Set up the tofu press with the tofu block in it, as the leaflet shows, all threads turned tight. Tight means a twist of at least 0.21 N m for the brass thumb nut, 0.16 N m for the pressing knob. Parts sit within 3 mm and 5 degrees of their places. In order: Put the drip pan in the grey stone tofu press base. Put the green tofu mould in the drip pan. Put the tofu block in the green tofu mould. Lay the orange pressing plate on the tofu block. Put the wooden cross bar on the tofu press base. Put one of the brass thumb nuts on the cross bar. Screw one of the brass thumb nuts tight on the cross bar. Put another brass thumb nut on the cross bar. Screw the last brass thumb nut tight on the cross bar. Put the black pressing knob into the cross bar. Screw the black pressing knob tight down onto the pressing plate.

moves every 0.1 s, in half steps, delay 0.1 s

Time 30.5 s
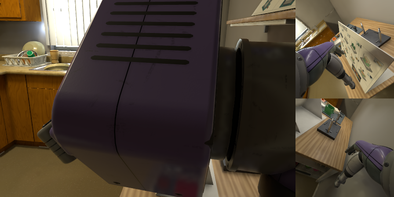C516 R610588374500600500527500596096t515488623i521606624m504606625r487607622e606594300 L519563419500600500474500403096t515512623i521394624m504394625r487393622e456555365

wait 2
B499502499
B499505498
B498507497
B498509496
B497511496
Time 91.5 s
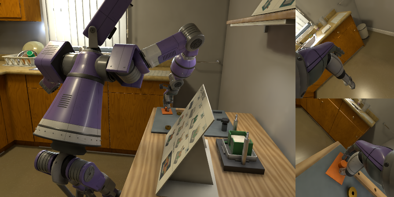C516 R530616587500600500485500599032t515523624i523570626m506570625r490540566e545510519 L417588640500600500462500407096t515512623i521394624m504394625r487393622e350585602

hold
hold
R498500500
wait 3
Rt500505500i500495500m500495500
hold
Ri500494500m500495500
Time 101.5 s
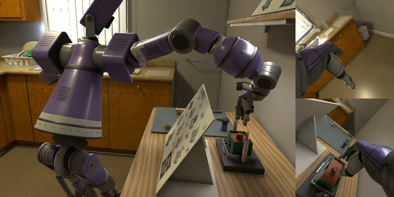C516 R589582461500600503506497600035t515522624i524572625m506571625r490540566e530503456 L417571640501600501463501407096t515512623i521394624m504394625r487393622e350569600

R500458500e497454487 L500456498e499452487
R500460500e499456487 L500460500e499454485
R500460500e499456485 L500464500e498456481
R500464500e499458485 L500470500e498458479
R500472500e501462486 L500480500498500500500e499464475
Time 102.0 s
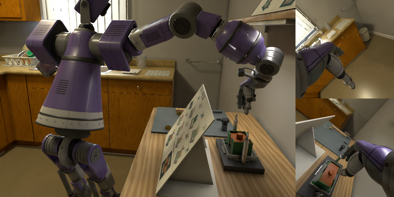C516 R590570461500600503506497600035t515522624i524572625m506571625r490540566e529491452 L417560640501600502462502407096t515512623i521394624m504394625r487393622e350556596

R500484500498500502500e502472490 L500496502496500501500e501476476
Re504486499 L500508502
R500502500498500502500
hold
L500492500
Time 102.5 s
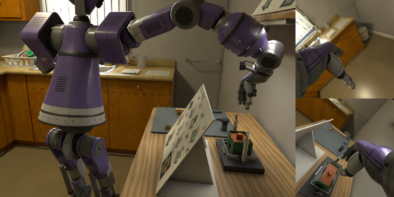C516 R589568461498600501506499600035t515522624i524572625m506571625r490540566e530487452 L417560640500600499462500407096t515512623i521394624m504394625r487393622e350553593

R500498500
R502500502500500498500
R510506512503500495500
R524516532508502490500
R540528554516504481500
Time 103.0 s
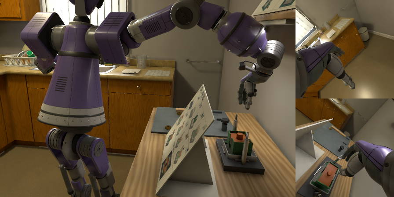C516 R591569463502600503506497600035t515522624i524572625m506571625r490540566e530488452 L417559640500600500462500407096t515512623i521394624m504394625r487393622e350553593

R552536573520506474500e514532501
R564540594523510470500e521538509
R572540610525514469500e524548513
R574540622523520468500e525552516
R573542636521526470500e526556522
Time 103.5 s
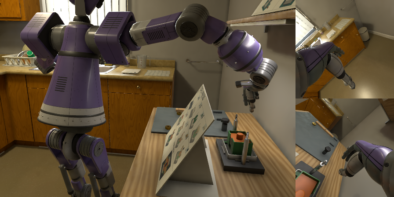C516 R608579489527594521512475596035t515522624i524572625m506571625r490540566e536500455 L417559640500600500462500407096t515512623i521394624m504394625r487393622e350553593

R564538641518528475500e526556530
R548540646513530486500
R527542649507530497500
R500538651498524508500
R471536653492514517500
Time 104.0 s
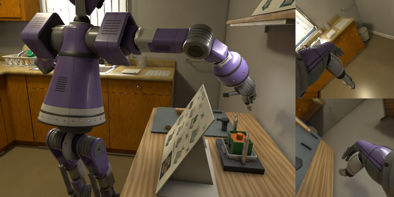C516 R621591533543588521534463586035t515522624i524572625m506571625r490540566e544515467 L417559640500600500462500407096t515512623i521394624m504394625r487393622e350553593

R444532656487504524500
R420522653483494529500
R402508640483484531500
R389496623483476531500e513506564
R385488608483472529500e509500561
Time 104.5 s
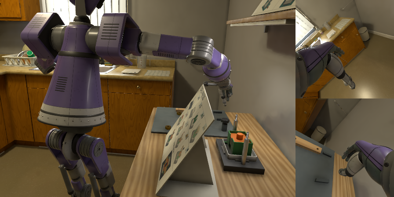C516 R600597568521597510535483592035t515522624i524572625m506571625r490540566e549521485 L417559640500600500462500407096t515512623i521394624m504394625r487393622e350553593

R391478589487470524500e507498553
R404480565489472520500e503498542
R425480545493476515500e502496529
R449482528496482511500
R475494513497492505500
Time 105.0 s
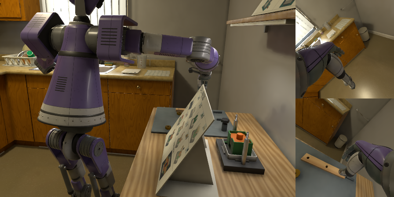C516 R573591587501600500512500599035t515522624i524572625m506571625r490540566e549521495 L417559640500600500462500407096t515512623i521394624m504394625r487393622e350553593

R493496505500498502500
hold
hold
hold
hold
hold
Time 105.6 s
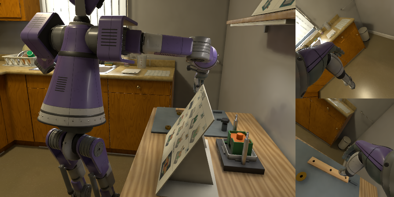C516 R572591587500600500511500599035t515522624i524572625m506571625r490540566e549521495 L417559640500600500462500407096t515512623i521394624m504394625r487393622e350553593

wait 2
R500500502
R499500506 B500500498
R496500511500498500500 B499500495
R492498517500496500500 B499500492
R489498522500496500500 B499500490
R486500530500494500500 B499499488
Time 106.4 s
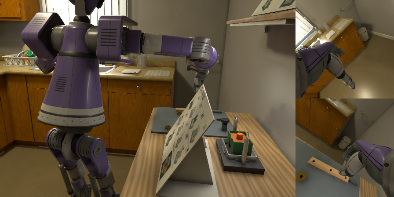C516 R572591587500600500511500599035t515522624i524572625m506571625r490540566e549521496 L419559640500600500460500408096t515512623i521394624m504394625r487393622e352553594

R483502535500494500500 B499499485
R483500540500494500500 B498499483
R481500541500492500500 B498499481
R477498545500492500500 B498499480
R477500549500492500500 B498500479
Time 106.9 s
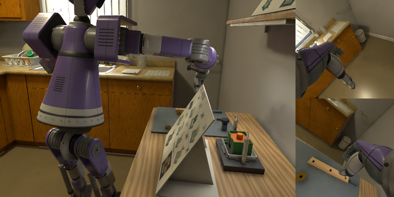C516 R572591588500600500511500599035t515522624i524572625m506571625r490540566e548523496 L428559639500600500454500411096t515512623i521394624m504394625r487393622e358553598

R475500551500490500500 B498500478
R474500552500490500500 B498499477
R475500550500492498500e494500546 B497499477
R476500548502492498500e495498544 B497499478
R475498549502492500500 B498499478
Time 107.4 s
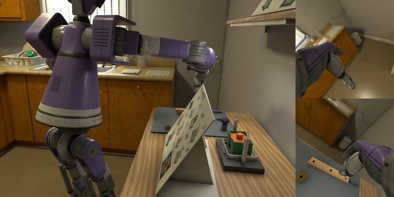C516 R572591588500600500511500599035t515522624i524572625m506571625r490540566e545524497 L439559637500600500447500415096t515512623i521394624m504394625r487393622e365553602

R476502549500492500500 B498499479
R481500546500492500500 B498499480
R480500542500492500500 B498499481
R482500536500492500500 B499500484
R485500532500494500500 B499500486
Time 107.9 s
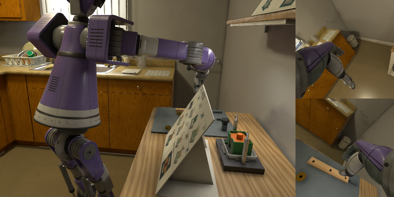C516 R572591588500600500511500599035t515522624i524572625m506571625r490540566e542526498 L448559635500600500441500419096t515512623i521394624m504394625r487393622e372553605

R487500528500496500500 B499499488
R491500520500496500500 B499499490
R495500512 B499500493
R497500508 B499500496
R496500506
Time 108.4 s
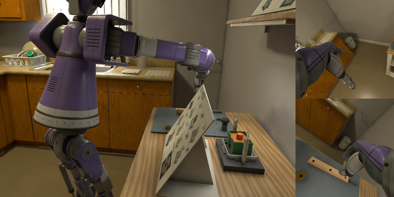C516 R572591587500600500511500599035t515522624i524572625m506571625r490540566e540526498 L452559633500600500438500421096t515512623i521394624m504394625r487393622e375553606

hold
hold
hold
hold
R500504500t500499500i500501500m500501500
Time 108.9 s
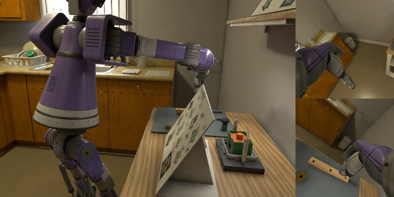C516 R572591588500600500511500599035t515522624i524572625m506571625r490540566e540526498 L452559633500600500438500421096t515512623i521394624m504394625r487393622e375553606

R498522500t500496500i500504500m500505500
R494546502i500504500
R490570503t500497500
R490582503500498500500
R492576501
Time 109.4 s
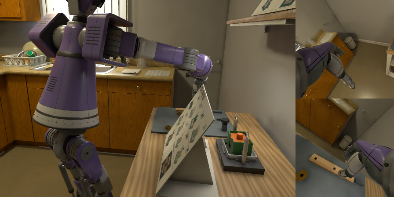C516 R570605588499600500510500599043t515518624i524576625m506576625r490540566e537534502 L452559633500600500438500421096t515512623i521394624m504394625r487393622e375553606

R496564500500500498500
R500552500
R500544500
R498528500
R500508500
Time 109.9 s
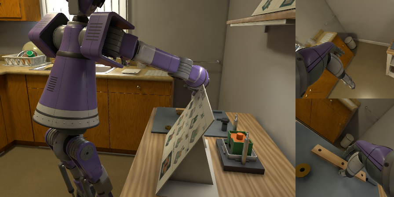C516 R569618588500600500510500600044t515518624i524576625m506576625r490540566e533542506 L452559633500600500438500421096t515512623i521394624m504394625r487393622e375553606

hold
hold
Rt500504500i500497500m500498500
Rt500506500i500495500m500496500
Ri500495500m500496500
Rt500504500i500495500m500496500
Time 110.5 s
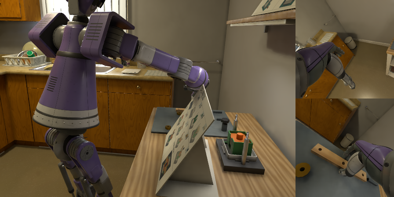C516 R569618588500600500510500600035t515523624i524572625m506573625r490540566e533542506 L452559633500600500438500421096t515512623i521394624m504394625r487393622e375553606

Rt500504500i500495500m500496500
Rt500504500i500495500m500496500
Rt500499500i500500499m500496501
Rt500501499i500498499m500501500
Rt501510498i499495499m500497499r500500499
Rt502519495i499491498m500494497r500500497
R500496500t502522494i499489498m500491497
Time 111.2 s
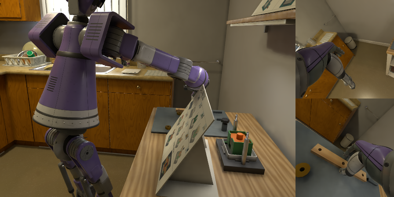C516 R569618588500600500510500600028t515526624i524568625m506569625r490540565e533542506 L452559633500600500438500421096t515512623i521394624m504394625r487393622e375553606

R502474500500502500500i499489497r500500497e513476489
R504450494498506502500i499488497m499491497r500500497
R516440467490516505500
R528442440484526505500r500500497
R535446427482532507500
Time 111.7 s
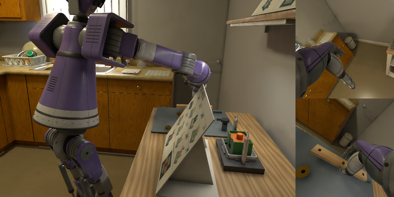C516 R572608583498600495519505598027t515526624i524568625m506568625r490540561e539532498 L452559633500600500438500421096t515512623i521394624m504394625r487393622e375553606

R535454421482532507500i498489497r500501497
R530458420482532507500
R526460418484530507500
R524460412488532505500r500501499e508460435
R520462406492534501500
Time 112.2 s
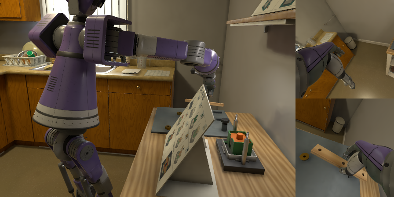C516 R581594558489598482550521584027t515526624i524568625m506568625r490542557e543521482 L452559633500600500438500421096t515512623i521394624m504394625r487393622e375553606

R515462405498534498500
R513462401502536496500
R509464399504536496500
R509464399504534496500
R507468401504534496500
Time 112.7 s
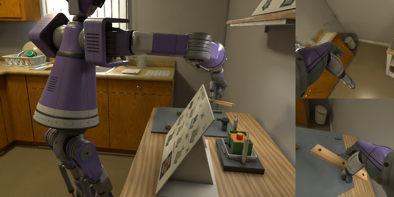C516 R585585533488598487574518565027t515526624i524568625m506568625r490542556e539515455 L452559633500600500438500421096t515512623i521394624m504394625r487393622e375553606

R507472399504536496500
R507476395504536496500
R505480395504534496500
R504484391504536494500
R505490393502536494500
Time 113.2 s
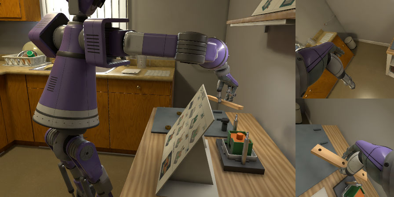C516 R587578505490599496592511537027t515526624i524568625m506568625r490542556e527515432 L452559633500600500438500421096t515512623i521394624m504394625r487393622e375553606

R505492393502536494500e450508443
R503496394500536494500e448510447
R503498394500536494500e449508453
R501502394500536494500
R501512400500534494500
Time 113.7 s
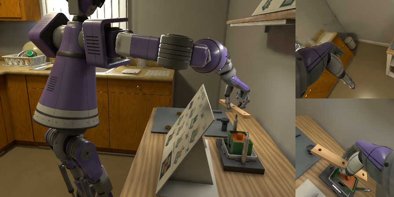C516 R588577475496600500600504503027t515526624i524568625m506568625r490542556e513517418 L452559633500600500438500421096t515512623i521394624m504394625r487393622e375553606

R502516412500532494500
R500510448500520496500
R501502484
hold
R500500502498500500500
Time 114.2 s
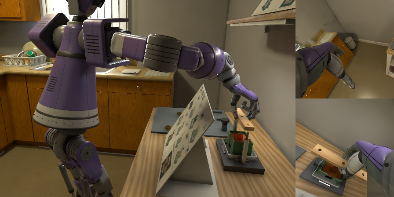C516 R589579460500600501599500485027t515526624i524568625m506568625r490542556e507517414 L452559633500600500438500421096t515512623i521394624m504394625r487393622e375553606

hold
hold
R502508500502500496500
R504518502504500494500
R502520502
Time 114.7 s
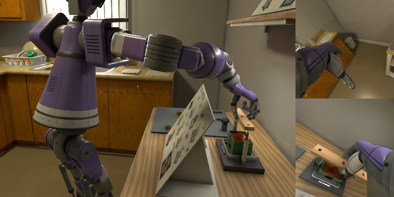C516 R589580460502600501599498485027t515526624i524568625m506568625r490542556e507517414 L452559633500600500438500421096t515512623i521394624m504394625r487393622e375553606

R502516500
R500510500
hold
hold
hold
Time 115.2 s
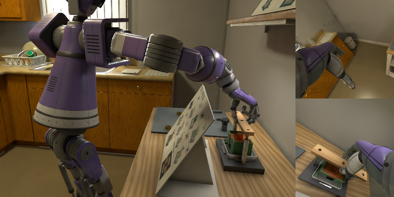C516 R589583461503600502599498485027t515526624i524568625m506568625r490542556e508517415 L452559633500600500438500421096t515512623i521394624m504394625r487393622e375553606

R500512500
R500526500e504508504
R500528500
R500522500
R500510500
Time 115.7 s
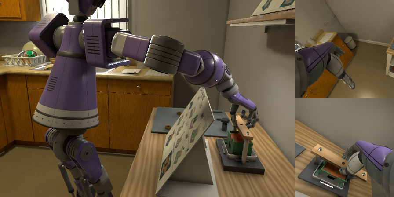C516 R589589461503600502599498485027t515526624i524568625m506568625r490542556e509518415 L452559633500600500438500421096t515512623i521394624m504394625r487393622e375553606

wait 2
Rt501510498i499494499m500496499
Rt499500500i500499500m500499500
R500502500t500499500i500501500m500501500
Rt500499500i500502500m500502500
Rt500499500i500502500m500502500
Rt500498500i500503500m500503500
Rt500493500i500506500m500506500r500499503
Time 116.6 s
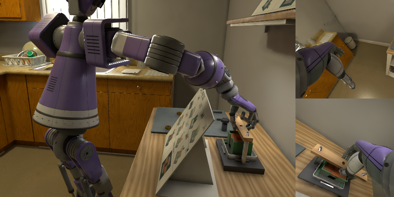C516 R589589461503600502599498485033t515523624i524571626m506571625r490542556e509518416 L452559633500600500438500421096t515512623i521394624m504394625r487393622e375553606

Rm500505500r500499505
Rt500496500r500499505
Rr500499505
R500486500r500499504
R500464500r500500503
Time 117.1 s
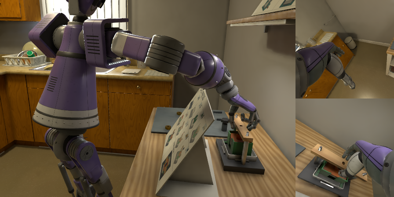C516 R589587461503600502599498485044t514517624i524576626m506576625r490540565e509518415 L452559633500600500438500421096t515512623i521394624m504394625r487393622e375553606

R495454516500502502500r500500502
R489452547500506504500
R483462573500508506500
R480478590501510508500
R477490600501510510500
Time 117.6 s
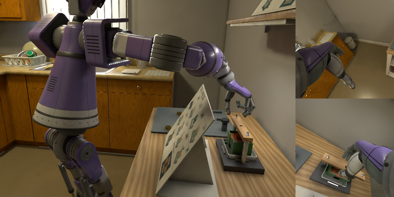C516 R586578475499600502598501479044t514517624i524576626m506576625r490540566e515517420 L452559633500600500438500421096t515512623i521394624m504394625r487393622e375553606

R475494600501510510500
R475496596501512510500
R471500596501512510500
R462504593501510510500
R454508591501508510500
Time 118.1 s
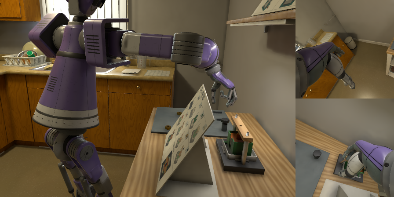C516 R577577502491599504594510469044t514517624i524576626m506576625r490540566e530515437 L452559633500600500438500421096t515512623i521394624m504394625r487393622e375553606

R445516580501506510500
R435524571503504510500e528496552
R426532553505504510500e519496541
R418538538505504512500e514498531
R411544524503502510500e510510525
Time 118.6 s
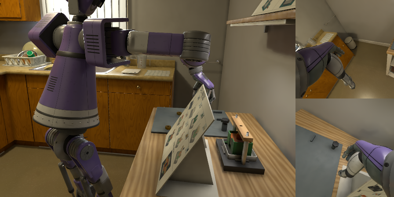C516 R557585519482598507591520464044t514517624i524576626m506576625r490540566e537515451 L452559633500600500438500421096t515512623i521394624m504394625r487393622e375553606

R413542516e510510523
R408542508498496494500e510512533
R406546505493492484500
R408544500490490477500
R414550496490488475500
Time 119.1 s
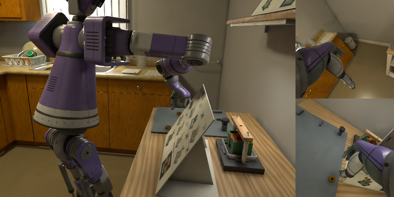C516 R530598521494600502595507470044t514517624i524576626m506576625r490540566e541520463 L452559633500600500438500421096t515512623i521394624m504394625r487393622e375553606

R434538497493490480500
R470518498
hold
R502502500500500500500
hold
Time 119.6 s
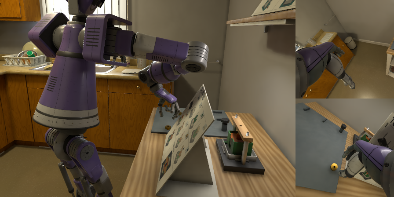C516 R524602521500600500596500473044t514517624i524576626m506576625r490540566e542526472 L452559633500600500438500421096t515512623i521394624m504394625r487393622e375553606

hold
R505520508t501502500i500499500
R509542513t501507499i500496499m500497499r500500499e502512524
R507552512498500500500t500502500i500497500m500498500r500500501
R505550508t500504500i500497500m500498500r500500499
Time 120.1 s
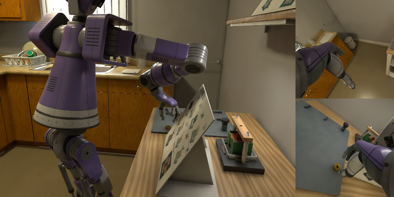C516 R526609523500600500596500473037t515522624i524573625m506574625r490540566e542529477 L452559633500600500438500421096t515512623i521394624m504394625r487393622e375553606

R502548504t501511498i499494499m500495499r500500498
R502544500t500501500i500499500m500499500r501500500
R500526500t500496501i500502501r500500501
R500508500t499493501i501504501
hold
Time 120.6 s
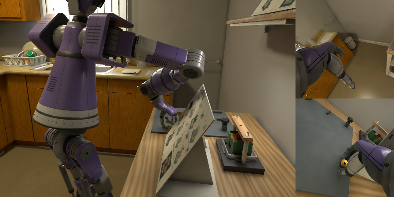C516 R526618523500600499596500473035t515522624i523571625m506573625r490540566e541533479 L452559633500600500438500421096t515512623i521394624m504394625r487393622e375553606

Rt500499500
Rt500504500i500498500m500498500
Rt500506500i500495500m500496500
Rm500496500
Rt500505500i500495500m500496500
Rt500504500i500494500m500496500
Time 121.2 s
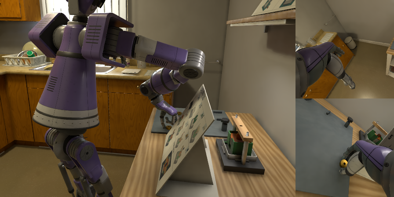C516 R526618523500600499596499473028t515526624i523569626m506569625r490540566e541533479 L452559633500600500438500421096t515512623i521394624m504394625r487393622e375553606

R498502500t500504500i500493499m500496500
Rt500499500i500492499m500501500
Rt500501500i500497499m501500500
Rt501509498i499494499m500496499r500500499
Rt502518495i499491497m500492497r500500497
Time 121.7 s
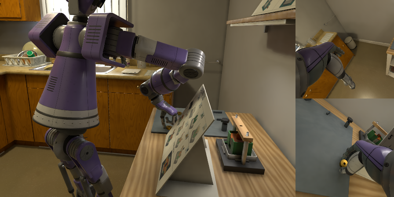C516 R526618523501600500596499472025t515527625i524566626m506568625r490540566e541533479 L452559633500600500438500421096t515512623i521394624m504394625r487393622e375553606

R498498500t502523492i498487496m499490496
R498478500500498502500t501520493m499489496r500500497
R506450500500496504500t501517495i498489497m500491497r500500497
R526430496501488508500t501513496i499491497m500492497e506446447
R550420493501480510500t501514496i499491498m500493498r500500497e500434418
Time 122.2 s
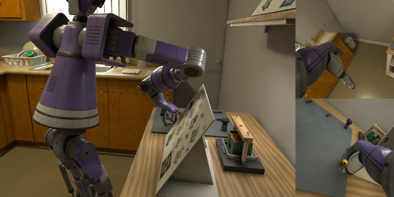C516 R528608523497600499597502477021t515530624i524565626m506566625r490540561e542527473 L452559633500600500438500421096t515512623i521394624m504394625r487393622e375553606

R565422489503476512500e487440399
R575430489503476512500t501516496r500501497
R581434488501474512500t501515496
R581438488501474512500r500501498
R585438486503476512500r500501499
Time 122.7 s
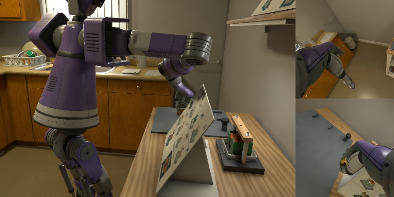C516 R546591520487599498599513497021t515529624i524564626m506566625r490541557e536516448 L452559633500600500438500421096t515512623i521394624m504394625r487393622e375553606

R587444480503476512500t501517495m500492497r500501499
R588448474503474512500t501516495r500501499
R588454470503474510500t501518494i498490497m500491497
R582464464500472504500t502520493i498489496m500490496
R571476461500468500500t502521493
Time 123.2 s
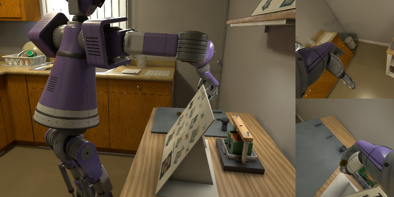C516 R570577513477597496595523520021t515530624i524564626m506566625r490543556e531514438 L452559633500600500438500421096t515512623i521394624m504394625r487393622e375553606

R567484455502466496500
R561492452504464496500
R556500444502464496500
R550506440502466494500
R544506435502464494500
